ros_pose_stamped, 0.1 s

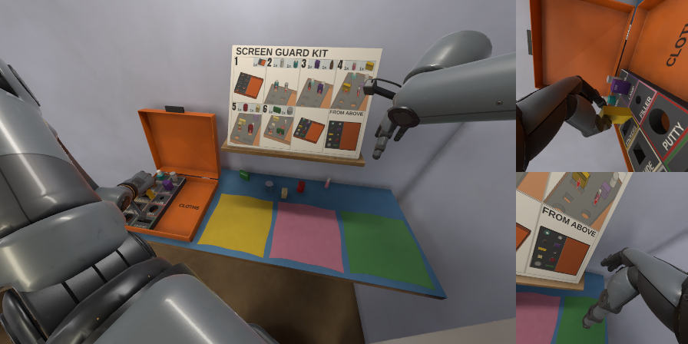R 629 4 377, 0 0 -100, 100 0 0, 96, tips 17 -13 122, 29 106 123, 6 107 125, -18 107 121. L 251 707 102, 7 66 -75, -95 -18 -24, 6, tips 17 -29 124, 24 -58 125, 6 -45 64, -14 -43 57. Base. Head 35 42. Camera 119 48 628, 61 43 -67, 57 -82 0
right_pose: {position: {x: 0.6288, y: 0.0045, z: 0.3770}, orientation: {x: 0.707, y: 0.707, z: 0.000, w: 0.000}}
right_gripper: {position: 0.0960}
right_thumb: {thumb_x: 0.0169, thumb_y: -0.0127, thumb_z: 0.1219}
right_index: {index_x: 0.0291, index_y: 0.1060, index_z: 0.1235}
right_middle: {middle_x: 0.0056, middle_y: 0.1070, middle_z: 0.1246}
right_ring: {ring_x: -0.0180, ring_y: 0.1068, ring_z: 0.1211}
left_pose: {position: {x: 0.2510, y: 0.7074, z: 0.1019}, orientation: {x: -0.746, y: 0.565, z: 0.184, w: 0.302}}
left_gripper: {position: 0.0060}
left_thumb: {thumb_x: 0.0172, thumb_y: -0.0289, thumb_z: 0.1235}
left_index: {index_x: 0.0244, index_y: -0.0577, index_z: 0.1252}
left_middle: {middle_x: 0.0056, middle_y: -0.0451, middle_z: 0.0636}
left_ring: {ring_x: -0.0136, ring_y: -0.0428, ring_z: 0.0565}
base: {forward: 0.0000, left: 0.0000, turn_left: 0.000}
head: {pan: 0.610, tilt: 0.733}

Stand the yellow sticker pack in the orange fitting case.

right_pose: {position: {x: 0.6289, y: 0.0043, z: 0.3770}, orientation: {x: 0.707, y: 0.707, z: 0.000, w: 0.000}}
left_pose: {position: {x: 0.2475, y: 0.7198, z: 0.0967}, orientation: {x: -0.746, y: 0.564, z: 0.185, w: 0.302}}
left_gripper: {position: 0.0000}
left_thumb: {thumb_x: 0.0193, thumb_y: -0.0380, thumb_z: 0.1214}
left_index: {index_x: 0.0235, index_y: -0.0491, index_z: 0.1221}
left_middle: {middle_x: 0.0056, middle_y: -0.0452, middle_z: 0.0636}
left_ring: {ring_x: -0.0135, ring_y: -0.0429, ring_z: 0.0564}
